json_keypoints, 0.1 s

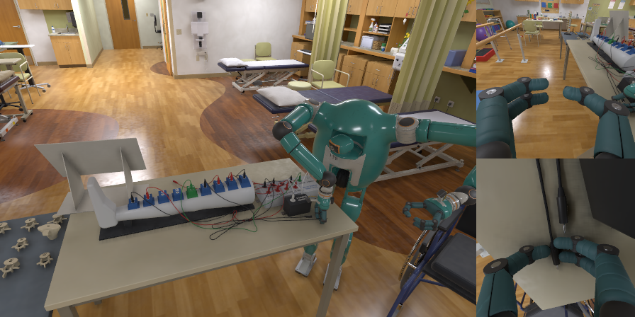R 389 -11 -1, -1 1 -100, -88 -48 0, 8, tips 0 -16 129, 12 6 130, -12 12 131. L 524 310 253, 69 -67 -28, -70 -72 -1, 19, tips 0 19 130, 12 -17 130, -12 -17 130. Base. Camera 1488 156 912, -76 -44 -49, -51 86 2
{"right": {"points": [390.2, -12.7, 119.2, 401.6, -4.8, -0.8, 377.4, -18.1, -0.8], "thumb": [0.0, -15.9, 129.2], "index": [11.5, 5.7, 130.4], "middle": [-11.5, 12.0, 130.6]}, "left": {"points": [441.2, 389.9, 286.3, 510.6, 295.9, 252.7, 537.6, 323.7, 253.2], "thumb": [0.0, 18.7, 129.6], "index": [11.5, -17.3, 130.5], "middle": [-11.5, -17.0, 130.5]}, "base": [0.0, 0.0, 0.000]}

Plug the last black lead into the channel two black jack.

{"right": {"points": [390.6, -12.9, 118.2, 398.5, -6.8, -1.8, 381.0, -16.4, -1.8], "thumb": [0.0, -1.1, 120.7], "index": [11.5, -1.6, 123.8], "middle": [-11.5, 0.3, 124.0]}, "left": {"points": [441.3, 389.9, 286.2, 510.8, 296.0, 252.5, 537.7, 323.7, 253.0], "thumb": [0.0, 18.6, 129.7], "index": [11.5, -17.7, 130.5], "middle": [-11.5, -17.4, 130.6]}, "base": [0.1, -0.1, 0.000]}
